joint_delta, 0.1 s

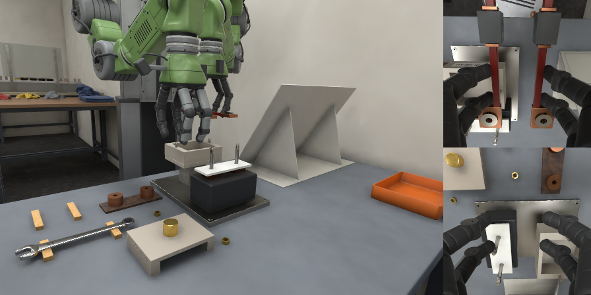R joints -17 -10 43 86 106 164 -69, 445 -86 161, 1 0 -100, -98 -20 -1, 56, tips 18 -36 146, 18 36 146, -18 35 146, -18 -36 146. L joints -37 -53 73 95 117 152 75, 280 46 181, 0 0 -100, -20 98 0, 52, tips 18 34 147, 18 -34 146, -18 -34 146, -18 34 146. Torso joints 820. Base. Camera 948 -262 271, -86 45 -25, 46 89 5

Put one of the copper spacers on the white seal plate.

R561481404584576414516501t500501500i500499500 L501500503497499502497485t500481496i500530490m500529491r500470490
